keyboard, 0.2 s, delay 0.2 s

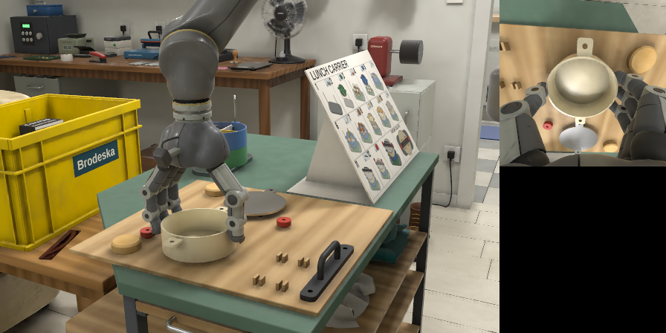R -94 361 851, 0 100 1, -89 -1 46, 118, tips 0 -73 176, 30 62 178, 0 69 178, -30 61 178. Base. Camera 415, -1 30 95, 100 2 0

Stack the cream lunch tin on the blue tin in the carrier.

> r19 w18 x15
